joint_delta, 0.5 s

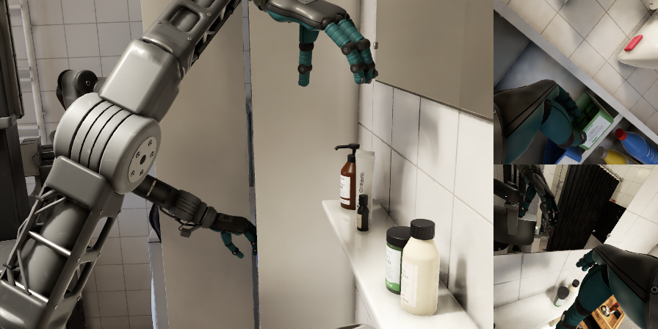R joints 153 1 -120 36 -80 112 -103, 529 -156 1459, 24 0 -97, 48 -87 12, 96, tips 15 -12 123, 21 106 124, 4 106 125, -13 107 122. L joints -2 113 -21 115 -141 4 -129, 538 440 923, 41 7 -91, -83 43 -35, 28, tips 15 -25 125, 21 -68 126, 4 -68 125, -12 -69 122. Torso joints 406. Base. Camera 206 -848 1523, 25 94 -25, 96 -26 -4

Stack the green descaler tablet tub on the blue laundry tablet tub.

R500500500500500500500500 L335445667456486534480500t500500500i500500499m500501500r500500500
